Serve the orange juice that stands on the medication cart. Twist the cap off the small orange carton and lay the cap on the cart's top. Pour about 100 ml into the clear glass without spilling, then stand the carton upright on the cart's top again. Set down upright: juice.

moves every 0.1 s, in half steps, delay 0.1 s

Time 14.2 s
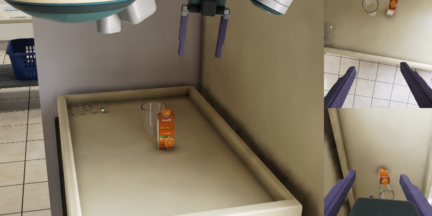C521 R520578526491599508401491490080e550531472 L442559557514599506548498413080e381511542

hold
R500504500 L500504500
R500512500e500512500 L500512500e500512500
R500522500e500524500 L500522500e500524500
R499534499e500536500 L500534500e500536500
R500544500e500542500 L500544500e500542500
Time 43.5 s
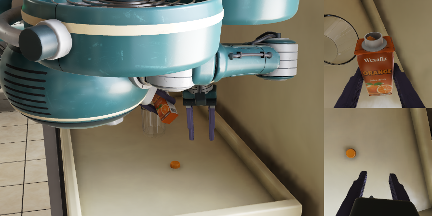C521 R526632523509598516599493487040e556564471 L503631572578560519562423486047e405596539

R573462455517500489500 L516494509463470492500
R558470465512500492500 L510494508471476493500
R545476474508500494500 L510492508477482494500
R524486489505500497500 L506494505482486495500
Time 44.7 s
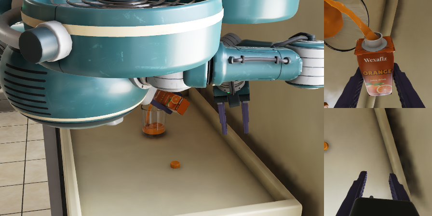C521 R543622512517594529598487485040e563560448 L508629575577560519549424542047e412600538

L499500498502502499500
L499500498503502501500
L499500498503502501500
hold
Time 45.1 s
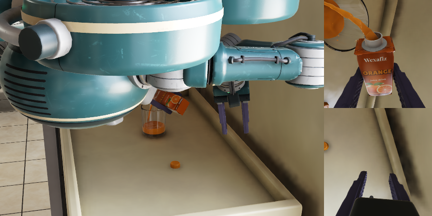C521 R543622512517594529598487485040e563560448 L507629575578560519549423541047e412600538

hold
hold
hold
hold
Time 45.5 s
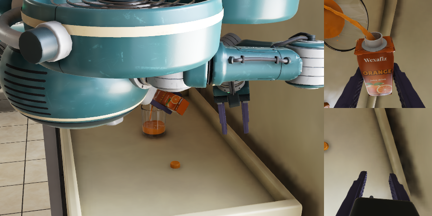C521 R543622512517594529598487485040e563560448 L507629575578560519550423540047e412600538

hold
hold
hold
L505496507488490496500
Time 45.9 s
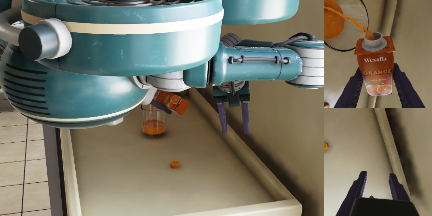C521 R543622512517594529598487485040e563560448 L507629575578560519550423540047e412600538

L508492512477482494500
L508490512474480494500
L504494509481486496500
L503496505488490496500
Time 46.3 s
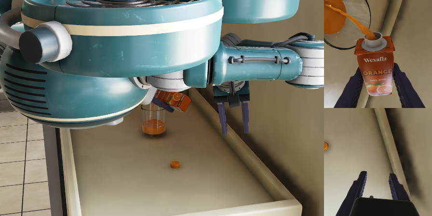C521 R543622512517594529598487485040e563560448 L509628576578560519543427553047e414600538

hold
L498502497508506502500
L493506490521516505500
L491510487529522507500
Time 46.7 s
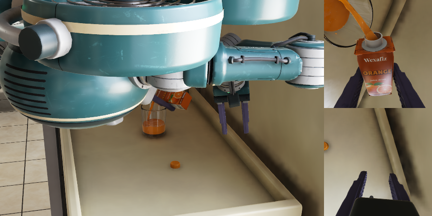C521 R543622512517594529598487485040e563560448 L509627577578560519541429557047e415600538

L489510488530524509500
L489508488530524509500
L489506491530524509500
L489508491531524506500
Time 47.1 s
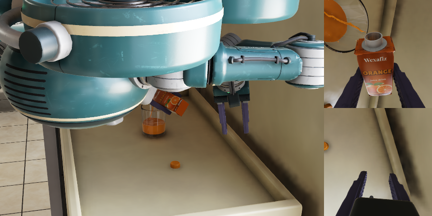C521 R543622512517594529598487485040e563560448 L507629574577560519552422535047e411599538

L488506493531524506500
L487506492529524507500
L488504493527522508500
L492502496518514505500
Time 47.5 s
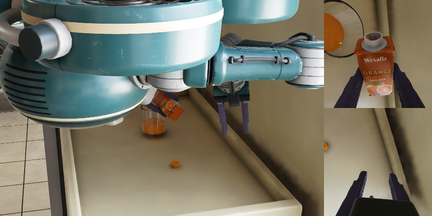C521 R543622512517594529598487485040e563560448 L505631572578560519560420508047e408598538

hold
hold
hold
hold
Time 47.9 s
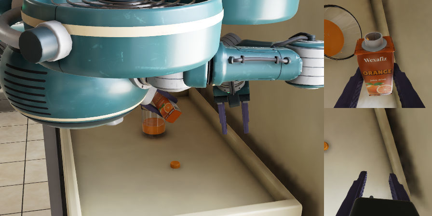C521 R543622512517594529598487485040e563560448 L504631572578560519562421498047e406598538

hold
hold
hold
hold
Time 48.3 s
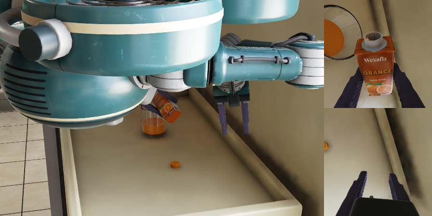C521 R543622512517594529598487485040e563560448 L504631572578560519562421498047e406598538

hold
L500500500502500499500
L498498501507504500500
L496496501516510501500
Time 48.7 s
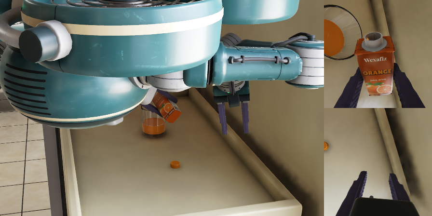C521 R543622512517594529598487485040e563560448 L504631572578560519561421498047e406598538

L493494500523516501500
L493492500527518501500
L490492500532522500500
L490492500534522501500
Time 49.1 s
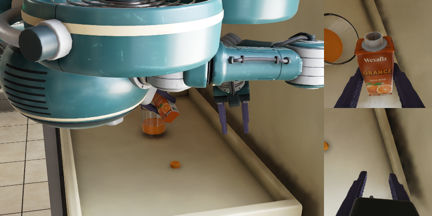C521 R543622512517594529598487485040e563560448 L502630572579558520561423482047e404597538

L490492500536524502500
L492492498534524501500
L492494498534522501500e483482507
L494502495536522502500
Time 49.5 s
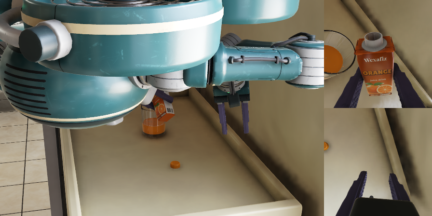C521 R543622512517594529598487485040e563560448 L501628572582554520557432454047e400595539

L498508489536520502500
L501516487536520502500
L501520484536520502500
L501522484537520504500
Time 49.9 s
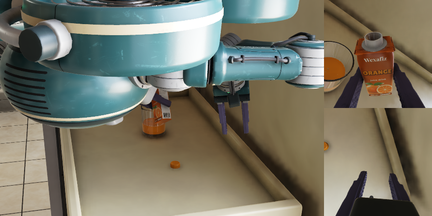C521 R543622512517594529598487485040e563560448 L500630570584550521549447431047e398593539

L501524484535520505500
L503524483534518504500
L503522483536518502500
L502522482537520504500
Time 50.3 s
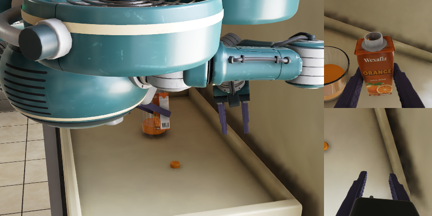C521 R543622512517594529598487485040e563560448 L500635567585547522540467414047e397595537

L503520483537520504500
L503524483534518504500
L503536486526514502500
L500544490518510502500e510520486
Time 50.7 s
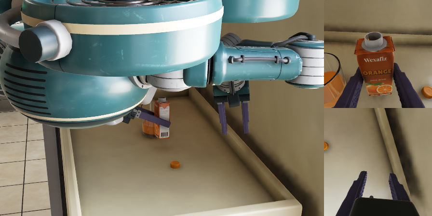C521 R543622512517594529598487485040e563560448 L501639563587544522528491405047e397597535

L499544496511506502500e511520485
L499534498
L499518503
hold
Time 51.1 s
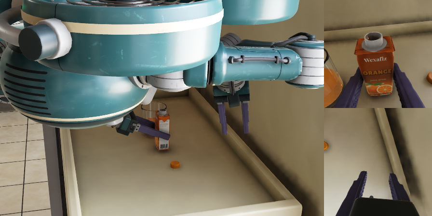C521 R543622512517594529598487485040e563560448 L501648562588543521524500403047e400600533

hold
L500502500500500500523
hold
hold
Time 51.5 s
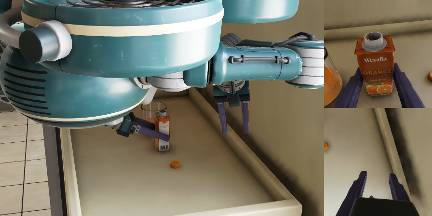C521 R543622512517594529598487485040e563560448 L501648562588542521524500403047e400600533

hold
hold
L500500500
hold
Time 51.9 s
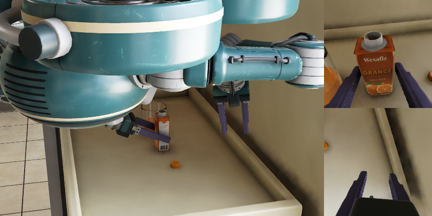C521 R543622512517594529598487485040e563560448 L501648562588542521524500403066e400600533

hold
L497498499
L479490495
L456480489
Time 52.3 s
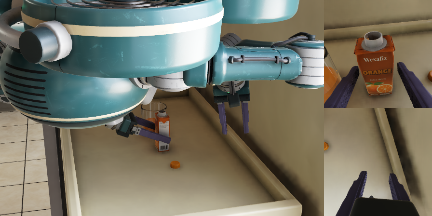C521 R543622512517594529598487485040e563560448 L501648562588542521524500403070e400600533

L435466484499500506500
L430452482498500511500
L437436485495500521500
L449430489493500529500
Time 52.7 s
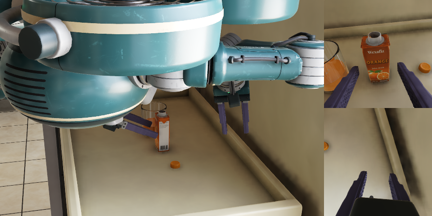C521 R543622512517594529598487485040e563560448 L490642559586546521524500403070e388596531

L463436492493500529500
L473454492494500523500
L485474496
hold
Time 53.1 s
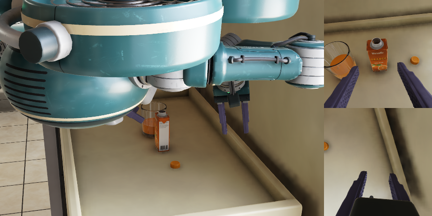C521 R543622512517594529598487485040e563560448 L481630557577561519524500403070e382586534

hold
hold
hold
L500500500498500501500
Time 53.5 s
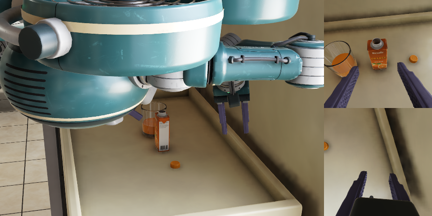C521 R543622512517594529598487485040e563560448 L481629557576563519524500403070e381585534

hold
hold
hold
hold
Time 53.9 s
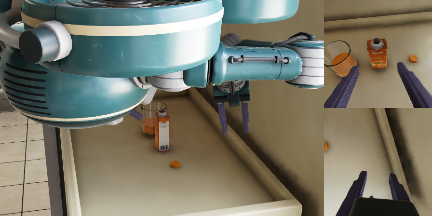C521 R543622512517594529598487485040e563560448 L481629557575563518524500403070e381585535

hold
hold
hold
hold
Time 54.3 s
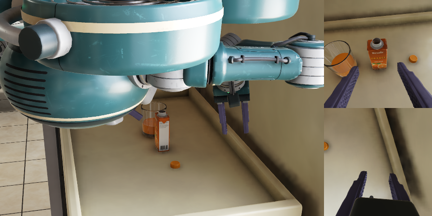C521 R543622512517594529598487485040e563560448 L481629557575563518524500403070e381585535

hold
hold
hold
hold
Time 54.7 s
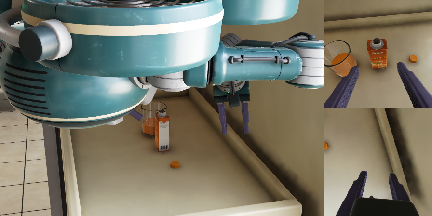C521 R543622512517594529598487485040e563560448 L481629557575563518524500403070e381585535

done
